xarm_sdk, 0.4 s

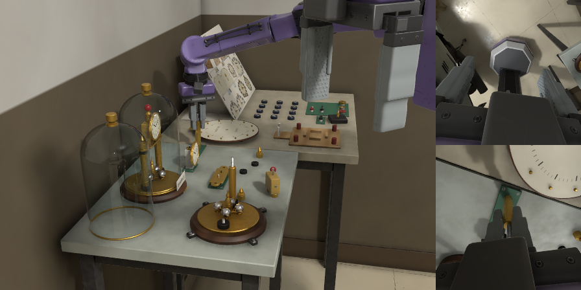R 302 -768 76, 0 0 -100, -99 16 0, 14. L 531 125 414, 0 0 -100, 0 -100 0, 94. Base. Camera 836 473 551, -40 -84 -37, -90 44 -2
right.set_servo_cartesian([302.3, -768.1, 75.6, 179.9, -0.1, -99.1])
right.set_gripper_position(131)
left.set_servo_cartesian([531.0, 125.3, 414.2, -180.0, 0.0, 0.0])
left.set_gripper_position(850)
base.move(0.0, 0.0, 0.0)

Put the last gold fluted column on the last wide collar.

right.set_servo_cartesian([301.8, -767.4, 90.3, 179.9, -0.1, -98.1])
right.set_gripper_position(4)
left.set_servo_cartesian([531.1, 125.3, 414.1, -180.0, 0.0, 0.0])
base.move(0.1, 0.0, 0.0)
